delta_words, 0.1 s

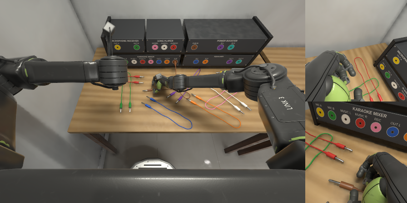R 1 616 473, -52 85 -7, -12 1 99, 15, tips 17 26 107, 17 68 108, 6 44 74, -10 40 66, -22 39 59. L -150 369 395, 24 66 71, 97 -17 -17, 14, tips 17 -26 106, 18 -67 108, 6 -43 75, -10 -40 66, -21 -39 60. Base. Head 0 58. Camera 640, 0 85 52, 100 0 0

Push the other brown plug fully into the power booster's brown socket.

R left 12 down 14 near 3 cw 1 open 1t499500499i500500500m500500500r500499500l500500500 L right 0 open 1t500500500i500500500m500500500r501500500l501500500 B500500500
